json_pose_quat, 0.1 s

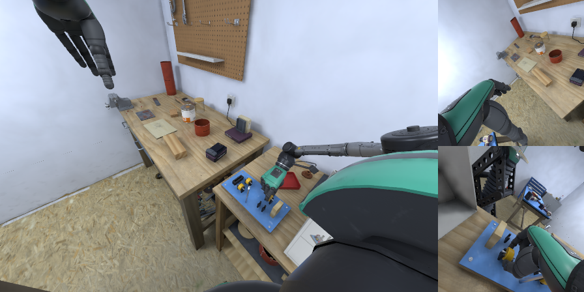R 279 -421 53, -9 12 -99, -16 98 14, 14, tips 15 27 124, 15 67 125, 6 45 63, -10 42 56, -22 41 51. L 498 -7 544, 0 0 -100, -100 0 0, 96, tips 15 12 123, 21 -106 124, 4 -106 125, -13 -107 122, -28 -104 102. Base. Head -30 38. Camera 79 -43 624, 67 -39 -62, -50 -87 1
{"right": {"position": [0.279, -0.421, 0.053], "rotation": [0.042, 0.082, -0.994, -0.065], "gripper": 0.014, "thumb": [0.015, 0.027, 0.124], "index": [0.015, 0.067, 0.125], "middle": [0.006, 0.045, 0.063], "ring": [-0.010, 0.042, 0.056], "little": [-0.022, 0.041, 0.051]}, "left": {"position": [0.498, -0.007, 0.544], "rotation": [0.000, 0.707, -0.707, -0.001], "gripper": 0.096, "thumb": [0.015, 0.012, 0.123], "index": [0.021, -0.106, 0.124], "middle": [0.004, -0.106, 0.125], "ring": [-0.013, -0.107, 0.122], "little": [-0.028, -0.104, 0.102]}, "base": [0.000, 0.000, 0.000], "head": [-0.524, 0.665]}

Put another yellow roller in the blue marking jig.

{"right": {"position": [0.279, -0.421, 0.050], "rotation": [0.042, 0.082, -0.994, -0.064], "gripper": 0.000, "thumb": [0.015, 0.031, 0.123], "index": [0.015, 0.063, 0.124], "little": [-0.021, 0.041, 0.051]}, "left": {"position": [0.497, -0.007, 0.544]}, "head": [-0.525, 0.666]}
